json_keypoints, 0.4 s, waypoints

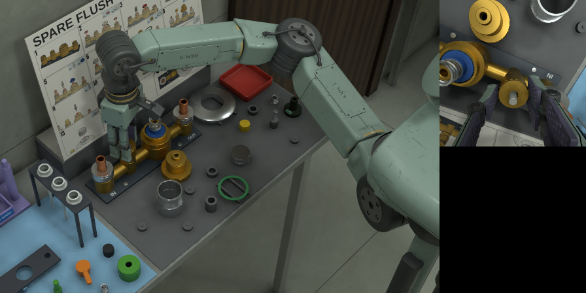R 718 236 91, 0 0 -100, -42 91 0, 40. Camera -95 815 1246, 45 -47 -76, -70 -72 4
{"arm": {"points": [718.3, 235.9, 210.9, 730.5, 209.1, 90.8, 705.7, 263.5, 91.0]}}

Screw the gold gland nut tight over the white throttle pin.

{"arm": {"points": [718.3, 236.6, 210.7, 707.0, 214.4, 90.8, 728.9, 258.8, 90.7]}}
